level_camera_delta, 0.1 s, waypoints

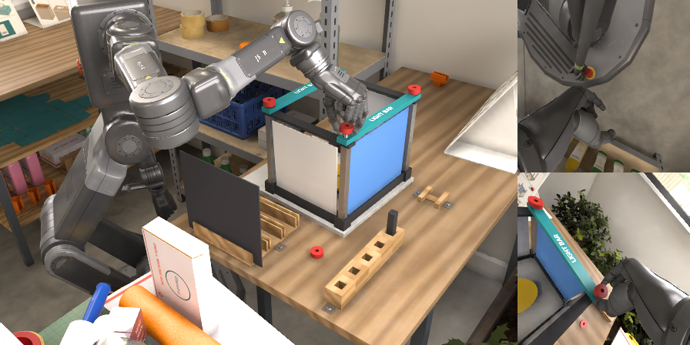R 154 550 976, 2 100 -1, 94 -2 -34, 12, tips 15 28 124, 15 65 125, 6 45 63, -10 43 56, -22 42 51. L -419 1240 1624, -10 68 73, -30 -72 63, 27, tips 15 -17 124, 15 -76 126, 7 -44 74, -10 -40 66, -21 -39 59. Base. Camera 1629, -3 56 83, 100 5 0

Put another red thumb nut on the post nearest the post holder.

R500507501501499501488t501512497i502486496m500500500r500500500l500500500 L500500500500500500499t500499500i500500499m500500500r500500499l500500500 B500499500
